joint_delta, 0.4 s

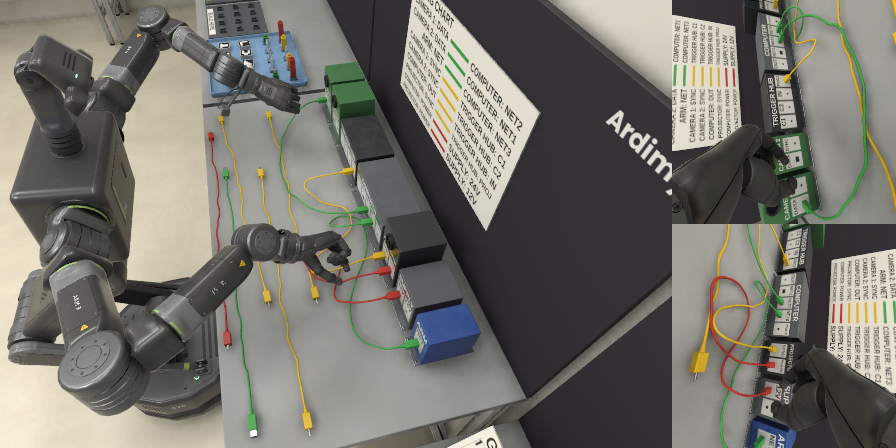R joints 132 70 -118 114 64 -49 -9, 561 -346 1006, 51 -47 -72, 66 75 -2, 10, tips 15 29 125, 15 65 125, 7 43 74, -10 40 65, -22 39 60. L joints 127 58 -112 119 55 -57 9, 559 256 1006, 52 48 -71, -66 75 2, 10, tips 15 -29 125, 16 -65 126, 6 -43 74, -10 -41 66, -21 -39 59. Torso joints 213. Base. Camera 433 -819 1777, 15 61 -78, 97 -23 0

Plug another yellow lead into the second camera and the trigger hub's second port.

R499498500498500501500501t500500500i499500501m499500499r500500499l500500500 L499499500498500502499500t500499500i500500500m500500499r500500500l501500500 B490496500
